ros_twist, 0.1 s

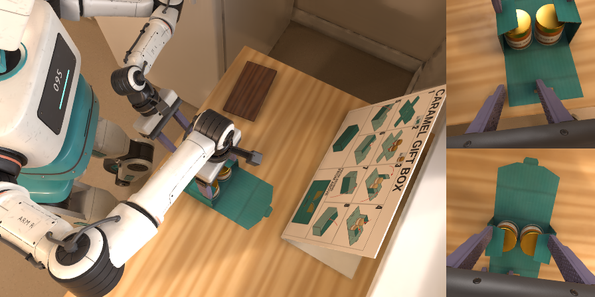R 485 -128 79, 1 0 -100, -50 -87 -1, 104. L 389 -24 16, 44 -25 -86, -50 -87 0, 58. Base. Camera 526 -416 925, -4 39 -92, 100 3 -3

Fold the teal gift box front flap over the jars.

right_twist: {linear: {x: 0.000, y: 0.000, z: 0.000}, angular: {x: 0.00, y: 0.00, z: 0.00}}
right_gripper: {position: 0.104}
left_twist: {linear: {x: 0.000, y: 0.000, z: 0.000}, angular: {x: 0.00, y: 0.00, z: 0.00}}
left_gripper: {position: 0.046}
cmd_vel: {linear: {x: 0.000, y: 0.000}, angular: {z: 0.00}}
